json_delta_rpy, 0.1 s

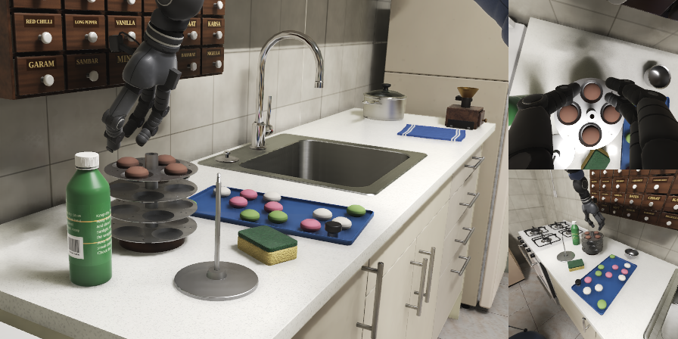R 803 -375 1098, 40 -20 -90, -29 -95 8, 42, tips 0 -34 177, 15 30 177, -15 32 179. Camera 501 608 1307, 7 -96 -25, -100 -9 4

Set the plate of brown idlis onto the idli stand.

{"arm": {"position": {"x": -0.1, "y": -0.7, "z": 1.7}, "rotation": {"roll": 2.0, "pitch": -0.4, "yaw": -3.3}}}
